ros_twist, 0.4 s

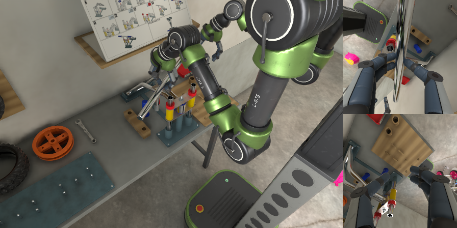R 464 -110 282, 0 0 -100, -76 -65 0, 43, tips 0 -31 146, 12 30 147, -12 30 147. L 430 189 327, 4 -8 -100, 93 37 0, 16, tips 0 17 144, 12 -16 146, -12 -16 146. Base. Camera -62 656 960, 44 -46 -77, -69 -72 4

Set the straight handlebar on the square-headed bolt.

right_twist: {linear: {x: 0.000, y: 0.000, z: 0.000}, angular: {x: 0.00, y: 0.00, z: 0.00}}
right_gripper: {position: 0.043}
right_thumb: {thumb_x: 0.000, thumb_y: 0.000, thumb_z: 0.000}
right_index: {index_x: 0.000, index_y: 0.000, index_z: 0.000}
right_middle: {middle_x: 0.000, middle_y: 0.000, middle_z: 0.000}
left_twist: {linear: {x: -0.051, y: -0.100, z: 0.071}, angular: {x: 0.00, y: -0.01, z: -0.71}}
left_gripper: {position: 0.001}
left_thumb: {thumb_x: 0.000, thumb_y: 0.000, thumb_z: 0.000}
left_index: {index_x: 0.000, index_y: 0.000, index_z: 0.000}
left_middle: {middle_x: 0.000, middle_y: 0.000, middle_z: 0.000}
cmd_vel: {linear: {x: 0.000, y: 0.000}, angular: {z: 0.000}}
